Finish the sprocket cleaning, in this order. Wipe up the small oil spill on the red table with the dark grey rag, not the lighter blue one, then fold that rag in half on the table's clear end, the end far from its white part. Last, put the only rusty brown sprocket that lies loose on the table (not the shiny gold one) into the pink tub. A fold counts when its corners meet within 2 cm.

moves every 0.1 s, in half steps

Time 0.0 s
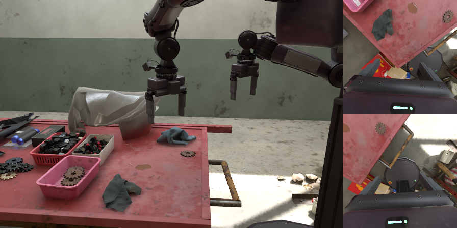C518 R569576541500600500577500564110e655551536 L496577479500600500577500564110e508482412

R502498500 L502498500
hold
R494496503503500504500
R485492506505500507500
R476488512508498511500
R464482516510498515500
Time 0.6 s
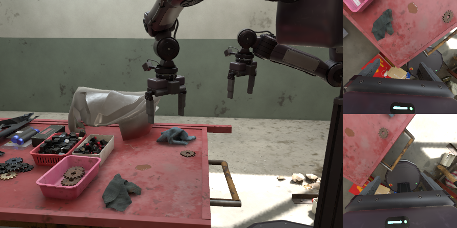C518 R566574543495600504576501565110e653551538 L496577479500600500577500564110e508482412

R452474518513498520500
R440466519516496524500e474496528
R432458519516496528500e470494531
R424450516517494534500e467492537
R419442513520492535500e465488546
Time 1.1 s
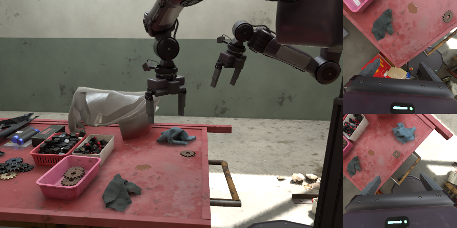C518 R548564548471594518573509568110e646549547 L496577479500600500577500564110e508482412

R416432507518490538500e461484551
R413424498517486542500e460480553
R413418487517482544500e458474555
R417414477515478542500
R424412465512474541500
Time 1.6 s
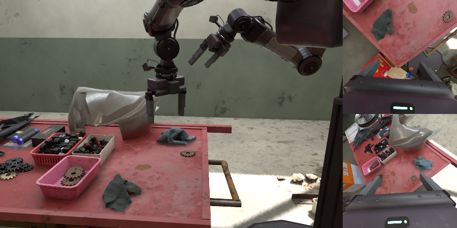C518 R523543546436572525556522580110e634543562 L496577480500600500577500564110e508482412

R430414454512472541500e453452564
R440420443510468537500e452442568
R454430436507462529500e457438559
R467444430506460523500e460434555
R479458430507460517500e462428555
